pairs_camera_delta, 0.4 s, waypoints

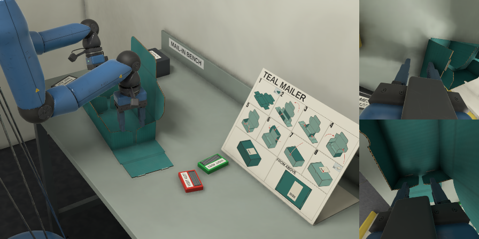R -155 16 1765, 0 84 54, 91 -23 35, 57. L -298 -120 2061, 18 97 16, 40 8 -91, 46. Base. Camera 1055, 1 -84 -54

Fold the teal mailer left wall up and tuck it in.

R: position x=-2 y=+12 z=+5 rotation rx=-0.1 ry=-0.4 rz=+0.6 grip=+2 | L: position x=+5 y=-4 z=-14 rotation rx=-0.9 ry=+1.2 rz=-4.5 grip=+1 | base forward=+0 left=+0 turn_left=+0.0
